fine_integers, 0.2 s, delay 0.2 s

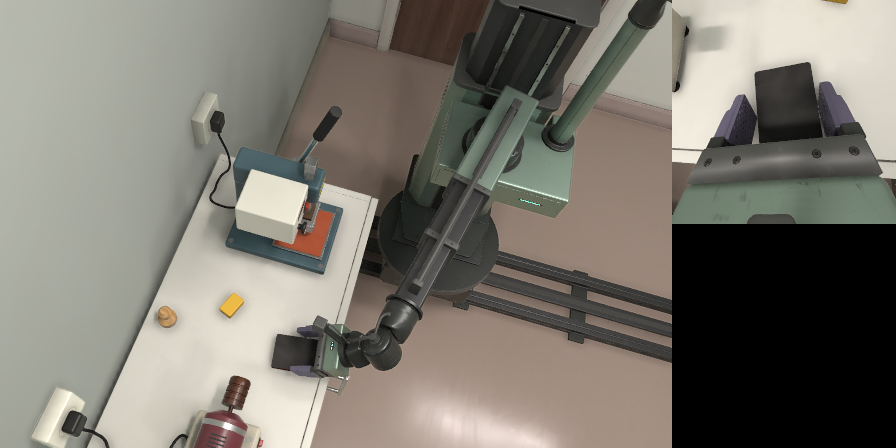R 726 -316 37, 11 -82 -55, -99 -14 0, 73. Base. Camera 1088 -268 1269, -48 -5 -87, -27 96 10
72619,-31628,3662,17556,-15302,9409,7305,0,0,0

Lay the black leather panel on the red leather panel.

72679,-31512,3469,17440,-15370,9316,6768,1,1,-1
